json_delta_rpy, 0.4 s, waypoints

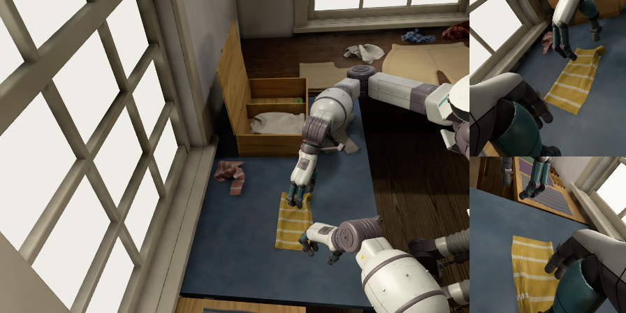R 629 -62 82, 0 1 -100, 51 86 1, 70, tips 21 13 153, 30 103 155, 6 103 154. L 573 200 110, 0 0 -100, -81 59 0, 40, tips 21 -28 153, 30 -88 155, 6 -88 155. Base. Camera 633 882 1156, 18 -72 -67, -98 -14 -11

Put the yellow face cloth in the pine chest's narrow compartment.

{"right": {"position": {"x": 35.1, "y": 48.0, "z": -25.8}, "rotation": {"roll": 0.8, "pitch": -0.4, "yaw": 28.2}, "thumb": {"thumb_x": 0.1, "thumb_y": -0.3, "thumb_z": 0.0}, "index": {"index_x": -0.1, "index_y": -0.1, "index_z": 0.0}, "middle": {"middle_x": 0.1, "middle_y": -0.3, "middle_z": 0.0}}, "left": {"position": {"x": 57.9, "y": 69.2, "z": 41.9}, "rotation": {"roll": -7.1, "pitch": 5.4, "yaw": 5.8}, "thumb": {"thumb_x": 0.2, "thumb_y": 0.3, "thumb_z": 0.0}, "index": {"index_x": 0.0, "index_y": -0.1, "index_z": 0.0}, "middle": {"middle_x": 0.0, "middle_y": -0.1, "middle_z": 0.0}}}
